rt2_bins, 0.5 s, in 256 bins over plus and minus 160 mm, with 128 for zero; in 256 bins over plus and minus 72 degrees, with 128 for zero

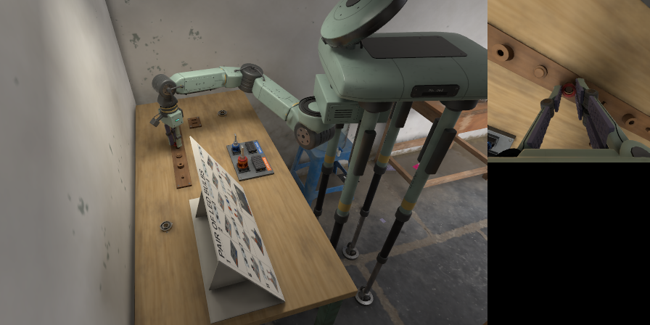R 764 -81 922, 0 0 -100, 72 -70 0, 24. Base. Camera 456 909 1657, 3 -76 -65, -100 -1 -3

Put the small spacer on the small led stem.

0 63 138 172 128 128 131 216 128 128 128
